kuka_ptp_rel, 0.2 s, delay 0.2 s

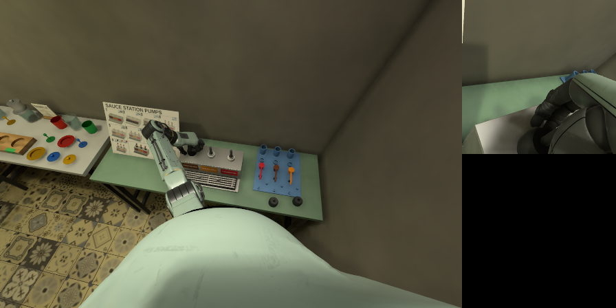R joints -22 35 59 -37 -96 92, 696 115 135, 0 0 -100, 29 -96 0, 48, tips 18 23 148, 31 90 150, 8 90 149, -14 51 68. Torso joints 737. Base. Head -8 56. Camera 100 -10 945, 55 -8 -83, -14 -99 0

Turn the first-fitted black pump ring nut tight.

PTP_REL {A1 1.75, A2 -4.71, A3 7.66, A4 4.27, A5 7.31, A6 -16.61}
GRIP(50.5)
SET_ring({ring_x 0.1, ring_y -1.2, ring_z 3.7})
